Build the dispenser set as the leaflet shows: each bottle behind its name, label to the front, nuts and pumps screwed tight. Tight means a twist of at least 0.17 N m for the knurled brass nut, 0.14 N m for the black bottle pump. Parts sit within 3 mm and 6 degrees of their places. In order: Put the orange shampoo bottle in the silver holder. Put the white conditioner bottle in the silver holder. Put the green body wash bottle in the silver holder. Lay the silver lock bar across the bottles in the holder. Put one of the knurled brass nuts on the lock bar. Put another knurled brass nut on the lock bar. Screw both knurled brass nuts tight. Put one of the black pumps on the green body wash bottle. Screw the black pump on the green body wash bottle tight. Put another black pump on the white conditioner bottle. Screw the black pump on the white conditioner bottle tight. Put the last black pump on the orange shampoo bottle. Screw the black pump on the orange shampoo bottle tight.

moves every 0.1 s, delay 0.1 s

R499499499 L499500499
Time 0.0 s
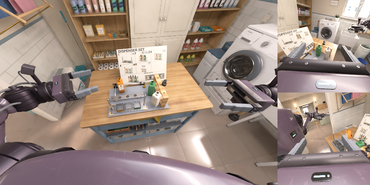C552 R564566299401507510512518598110e625576214 L453567318586508551551493415110e396607222

B502499505
B506495519
B511491536
B516488550
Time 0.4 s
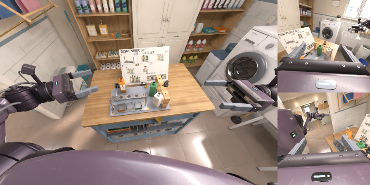C552 R564566300401507511512518598110e625577212 L453567318586508551551493415110e396607224

R502501501 B519487559
B520486561
L499499499 B518487556
B515490546
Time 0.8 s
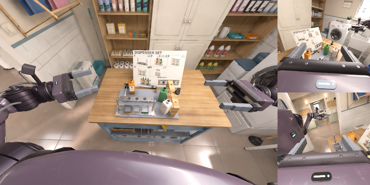C552 R564566300401507510512518598110e623576210 L453567318586509551552493415110e394607224

B510493531
B504497514
hold
hold
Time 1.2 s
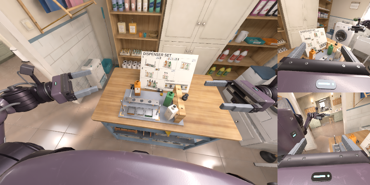C552 R564566299401507510511518598110e624577213 L453567317586509551552493415110e396607221

hold
hold
hold
hold
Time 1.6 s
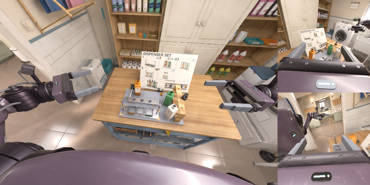C552 R564566299401507510512518598110e625576214 L453567318586509551551493415110e396607223

hold
hold
R502505502500503498460 L503504503499500501460
R506513507500508497460 L509511510498499503460
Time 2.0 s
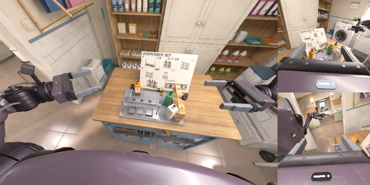C552 R564566300401507511512518598110e625576214 L453567318586509551552493415110e396607223

R512524513500515494460 L517519519497498507460
R517533517500520491500 L524526526496497509500
R520538520499524490460 L527530529495497510460
R522541522498526489460 L528532531495497511464
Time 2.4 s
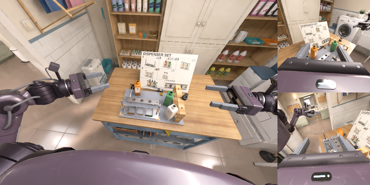C552 R570578306408517535538516591084e621583209 L462577328583521552554494416077e390603229

R522542522498526489473 L528533531494496511500
R522541522497526489500 L528533531494496510500e487480547
R522540522495526490500 L526533531494496511500e496486551
R522540521495526491500 L525532531494496511500e508497552
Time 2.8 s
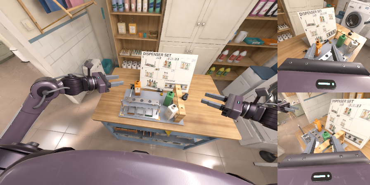C552 R580597317433533567573510568050e613592200 L475592342575539553559495419048e382594247

R523541521494526491500 L526531532495496510500e522507552
R523541521493526491500 L528532531494497510500e531513550
R522539520493525492500 L529531530494497510500e537512546
R520536518493523493500 L527528528495497510500e538509541
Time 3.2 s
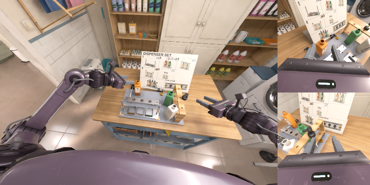C552 R591616327469547582594504533050e607597196 L487606357565555552564498423048e390596270

R515527513494518495500 L520521520496498508500
R508516508497512497500 L513513512497499505500
R503507503499506499500 L506505504
hold
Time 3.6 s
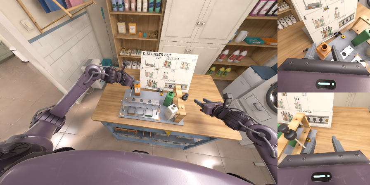C552 R597627332491554583599500510050e605600198 L495615365558564550566500424048e402598282

hold
hold
hold
R499499499 L500499500
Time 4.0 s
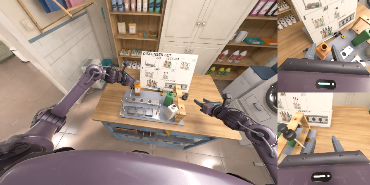C552 R597627332492554583600500509050e605601199 L495615365558564550566500425048e403599283

hold
L499498499
hold
hold
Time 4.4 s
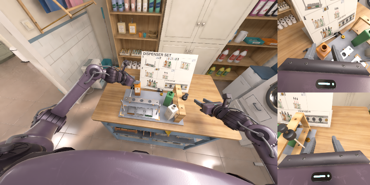C552 R597627332492554583600500509050e605601199 L495615365558564550566500425048e403598283

hold
L500503500500498500500
L501507500500497500500
L503511501500497500500
L504513503500497500500
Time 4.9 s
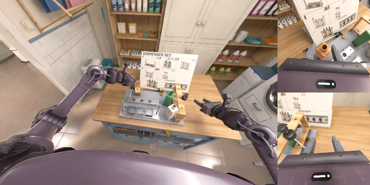C552 R597627332492555583600500509050e605601199 L496617365557564552567500426048e403599283

L504511502500498500500
L502507501
L500502500
hold
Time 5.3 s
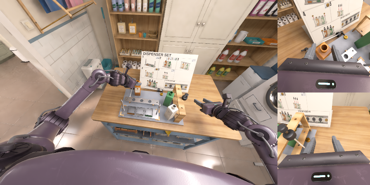C552 R597627332492555583600500509050e605601199 L497621367555564553570500428048e405601282

L499499499500500500460
L499500499500500500460
L499499499500500500460
hold
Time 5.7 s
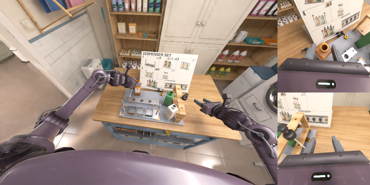C552 R597627332492554583600500509050e605601199 L497622367555565553570500428046e405601282

L499499499501500500461
hold
hold
hold
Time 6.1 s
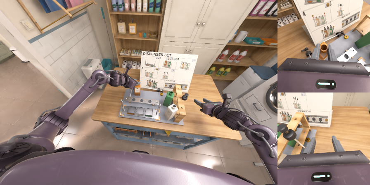C552 R597627332492554583600500509050e605601199 L497622367555564553570500428022e405601282

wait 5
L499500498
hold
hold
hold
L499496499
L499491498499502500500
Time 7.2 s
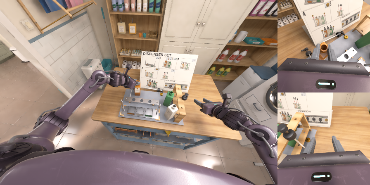C552 R597627332492554583600500509050e605601199 L497622367555564554569501428022e405601282

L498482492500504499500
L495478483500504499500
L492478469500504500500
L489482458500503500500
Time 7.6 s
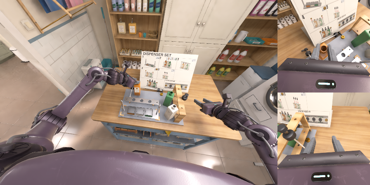C552 R597627332492555583600500509050e605600198 L496615363558564551566500425023e403599282

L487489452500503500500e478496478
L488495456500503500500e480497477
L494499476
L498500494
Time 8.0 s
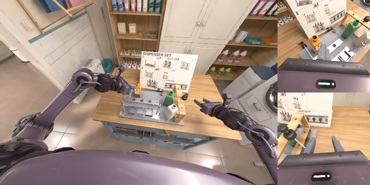C552 R597627332492554584600500509050e605601199 L492610344560564549563500422000e393596274

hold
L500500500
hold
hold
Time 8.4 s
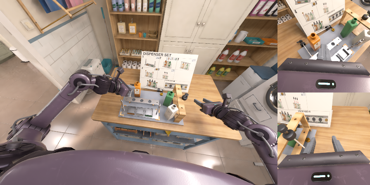C552 R597627332492555583600500509050e605601199 L491610343560564548563500422000e392596273

L500500503500500500540
L501502510500500500540
L503505519500500500540
L505507527500500500540
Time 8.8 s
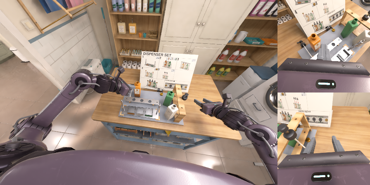C552 R597627332492554583600500509050e605601199 L492610345560564548563500422000e393597275

L506507530500500500536
L506506528
L504504520
L502502511501500500500
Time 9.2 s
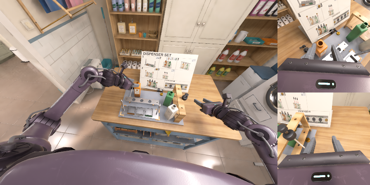C552 R597627332492555583600500509050e605600199 L494614358560564548562500422048e400598281

L500500504
L499500500
hold
hold
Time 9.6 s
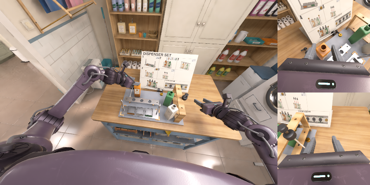C552 R597627332492554583600500509050e605600199 L495615361560564548562500422048e401598282

L500503500
L501506501
L503511502
L504514503500501500500
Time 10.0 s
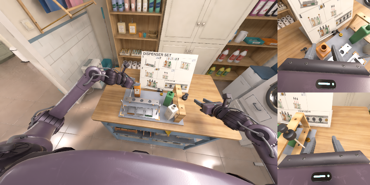C552 R597627332492554583600500509050e605601199 L496617362560564548562500422048e402599282

L503511502
L502506501
L501503500
hold
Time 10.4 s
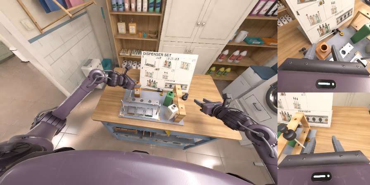C552 R597627332492555583600500509050e605600199 L498621363560564547562500421048e403600281

hold
L499499499500500500460
L499499499500500500460
L499499499500500500460
hold
L499499499500500500460
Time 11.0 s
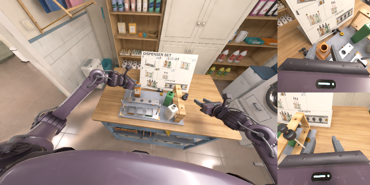C552 R597627332492554583600500509050e605601199 L498622363560564547562500421037e403600281

L499499499500500500471
hold
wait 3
L499495499
L499490498
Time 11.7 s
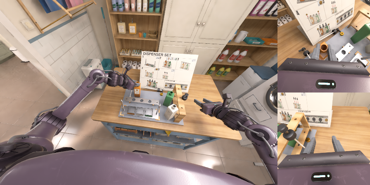C552 R597627332492554583600500509050e605600199 L497622363560565547562500421022e403600282

L498484493e500499501
L496480485
L492479473
L489482463
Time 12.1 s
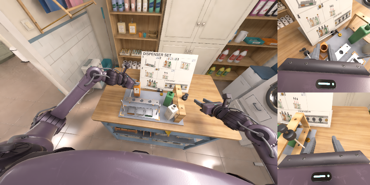C552 R597627332492554583600500509050e605601198 L497615360560564547562500421022e402599282

L487488456
L487494452500501499500
L487498452e475494470
L487500455500501500500e477491470
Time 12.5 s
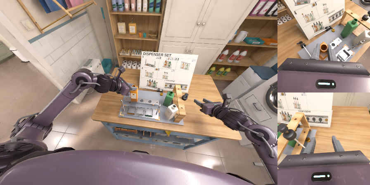C552 R597627332492554583600500509050e605601199 L492610342560564547562500421022e392596273

L491503466
L494504477499501500500
L497504488
L499503497
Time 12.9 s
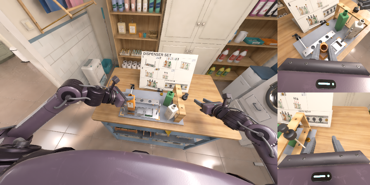C552 R597627332492554583600500510050e605601199 L488611327561564546561500421022e383592262

L499502500
hold
hold
hold
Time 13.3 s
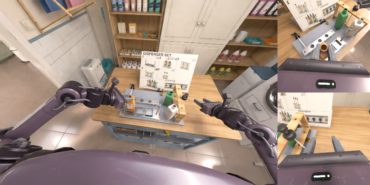C552 R597627332492555583600500509050e605601199 L487612326561565546561500421022e383591260

L499500498501500500500
L499502499
L499504499
L499506499
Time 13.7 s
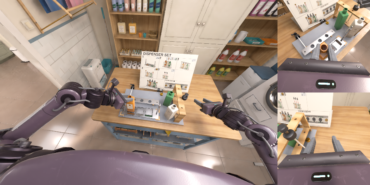C552 R597627332492554583600500509050e605601199 L487613326561564547561500420022e382591260

L499509499
L500511499501500500500
L500511499
L499510498
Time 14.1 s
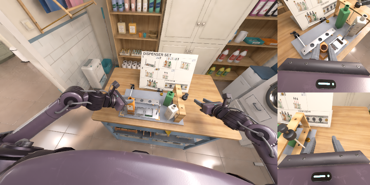C552 R597627332492555583600500509050e605601199 L487617326561564547561501420022e382592257

L499507498
L499503499
L499501499
hold
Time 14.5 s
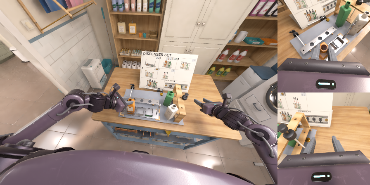C552 R597627332492554583600500509050e605601199 L487620326561564547561501421022e382593255

hold
L500499499500500500524
hold
hold
hold
